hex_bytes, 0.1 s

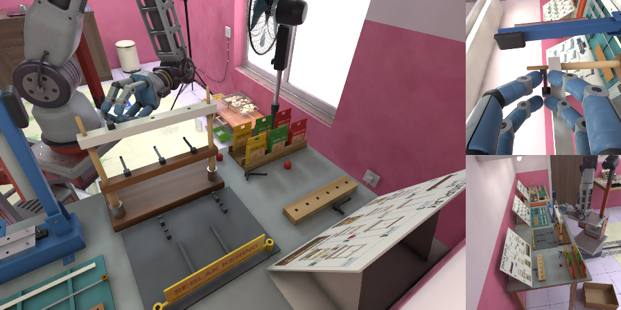R -251 281 480, -38 1 -92, 3 100 0, 4, tips 18 -8 147, 18 12 147, -18 8 147, -18 -8 147. Base. Camera 572, 1 64 77, 100 -1 0

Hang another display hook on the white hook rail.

8017FB7F4800800800DF58007E580080081280080081B8008007E5800800800800
